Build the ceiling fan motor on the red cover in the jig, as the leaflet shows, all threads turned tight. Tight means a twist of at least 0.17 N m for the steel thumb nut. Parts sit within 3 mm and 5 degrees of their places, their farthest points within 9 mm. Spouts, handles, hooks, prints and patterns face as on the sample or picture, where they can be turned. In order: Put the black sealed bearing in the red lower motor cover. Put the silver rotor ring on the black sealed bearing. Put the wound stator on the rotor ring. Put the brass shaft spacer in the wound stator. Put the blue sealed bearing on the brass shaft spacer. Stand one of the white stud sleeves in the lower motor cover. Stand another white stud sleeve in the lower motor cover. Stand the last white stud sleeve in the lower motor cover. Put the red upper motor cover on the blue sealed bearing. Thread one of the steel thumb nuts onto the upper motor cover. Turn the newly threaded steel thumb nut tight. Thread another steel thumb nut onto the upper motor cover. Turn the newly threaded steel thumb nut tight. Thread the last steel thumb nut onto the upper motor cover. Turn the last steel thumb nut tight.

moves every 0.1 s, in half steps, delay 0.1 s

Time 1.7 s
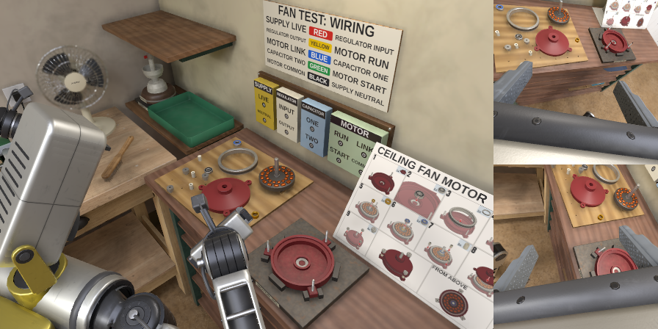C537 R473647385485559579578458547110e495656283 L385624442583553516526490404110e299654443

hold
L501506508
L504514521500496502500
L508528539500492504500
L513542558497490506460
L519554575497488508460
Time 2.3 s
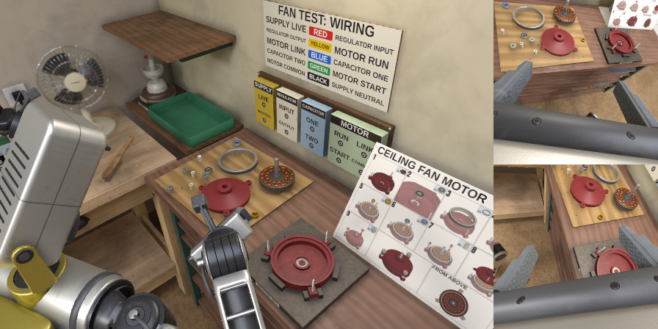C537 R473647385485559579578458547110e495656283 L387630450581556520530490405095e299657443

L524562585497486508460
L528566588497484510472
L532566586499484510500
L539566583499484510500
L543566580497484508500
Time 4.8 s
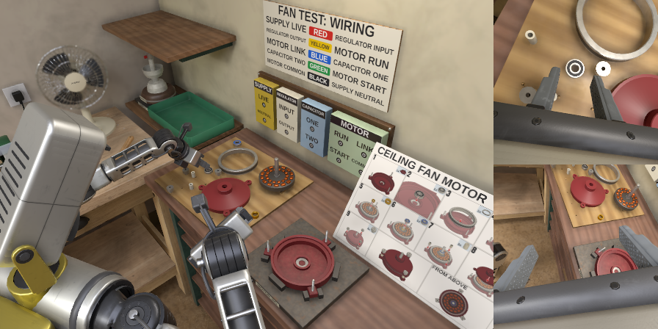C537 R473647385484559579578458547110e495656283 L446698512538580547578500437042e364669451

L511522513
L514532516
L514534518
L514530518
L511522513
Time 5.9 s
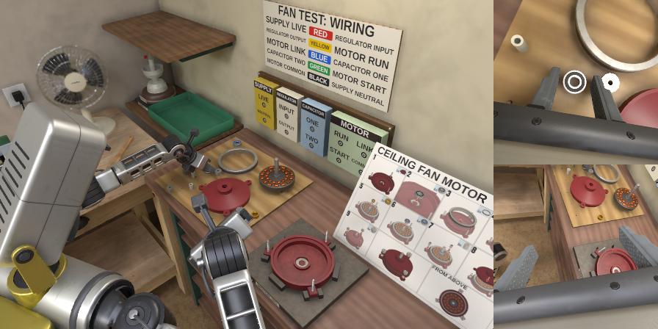C537 R473647385485559579578458547110e495656283 L450707517538580547578500437031e372669448

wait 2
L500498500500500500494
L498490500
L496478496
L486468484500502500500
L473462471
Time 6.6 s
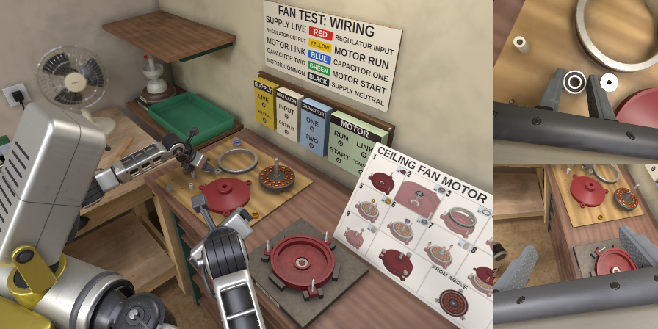C537 R473647385485559579578458547110e495656283 L449704516538580547578500437030e369668449

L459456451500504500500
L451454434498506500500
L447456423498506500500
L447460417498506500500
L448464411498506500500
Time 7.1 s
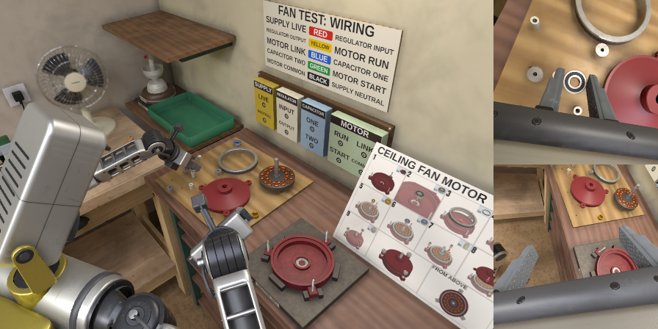C537 R473647385484559579578458547110e495656283 L437692500540579546575500434030e349671454

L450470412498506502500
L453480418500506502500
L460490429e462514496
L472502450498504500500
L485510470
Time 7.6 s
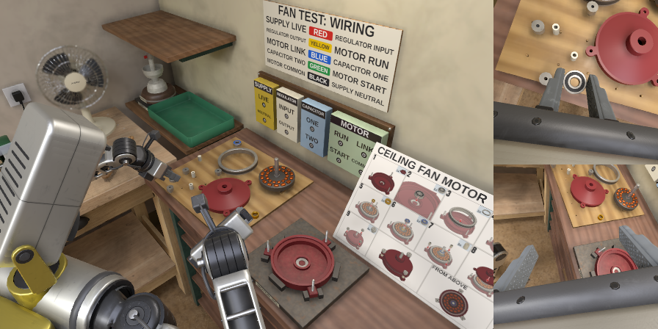C537 R473647385484559579578458547110e495656283 L425686479542579544572500431030e336673453

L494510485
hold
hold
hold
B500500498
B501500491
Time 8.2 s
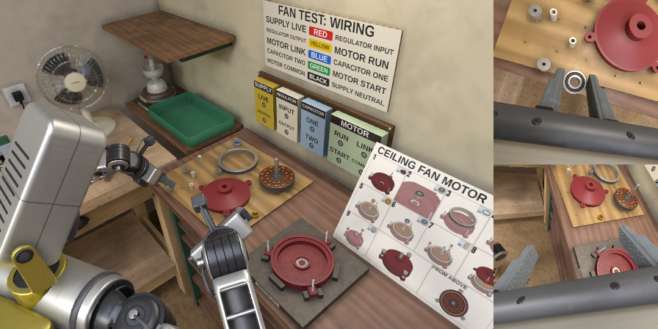C537 R473647385485559579578458547110e495656283 L424688477542580543571500430030e336674453

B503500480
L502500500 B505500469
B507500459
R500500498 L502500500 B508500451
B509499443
